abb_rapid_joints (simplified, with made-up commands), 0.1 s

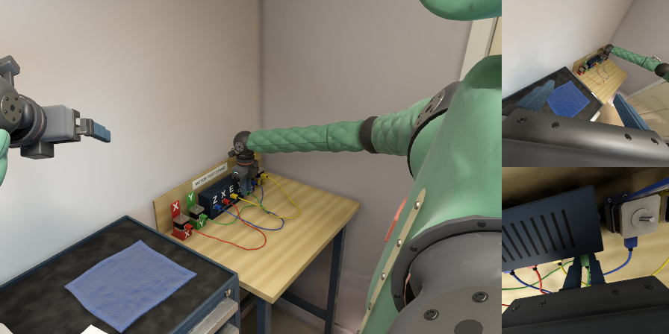R joints 29 63 -38 65 71 -75 7, 706 -818 60, 0 0 -100, -26 -97 0, 15. L joints 58 29 -38 120 -101 76 7, 698 -34 609, 23 -79 -57, -93 -35 11, 110. Torso joints 900. Base. Camera 174 443 887, 33 -82 -47, -93 -37 -1
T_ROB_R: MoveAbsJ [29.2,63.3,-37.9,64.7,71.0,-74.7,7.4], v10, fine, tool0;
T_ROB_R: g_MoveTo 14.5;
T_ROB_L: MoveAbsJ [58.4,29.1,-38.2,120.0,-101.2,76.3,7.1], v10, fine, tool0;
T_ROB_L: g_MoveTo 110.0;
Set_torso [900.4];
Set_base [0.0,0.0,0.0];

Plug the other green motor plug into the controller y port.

T_ROB_R: MoveAbsJ [30.0,62.8,-38.0,63.9,70.7,-75.0,6.9], v40, fine, tool0;
T_ROB_R: g_MoveTo 0.0;
